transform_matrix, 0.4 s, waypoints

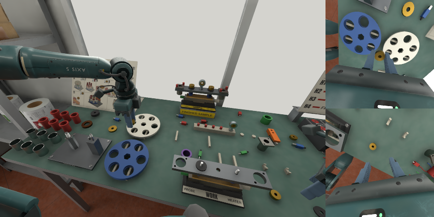R 345 -337 113, 1 1 -100, 70 -71 -1, 53. L 452 221 138, 0 0 -100, 99 11 0, 27. Base. Camera 114 19 482, 78 17 -60, 22 -98 0
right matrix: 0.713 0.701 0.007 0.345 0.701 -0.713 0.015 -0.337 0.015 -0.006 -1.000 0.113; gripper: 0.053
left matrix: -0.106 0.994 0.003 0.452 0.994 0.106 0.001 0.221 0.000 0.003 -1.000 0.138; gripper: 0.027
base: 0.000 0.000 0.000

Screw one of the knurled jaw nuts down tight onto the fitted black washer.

right matrix: 0.829 0.559 0.010 0.346 0.559 -0.829 0.009 -0.414 0.013 -0.002 -1.000 0.078
left matrix: 0.149 0.989 0.002 0.408 0.989 -0.149 -0.005 0.106 -0.005 0.002 -1.000 0.151; gripper: 0.000
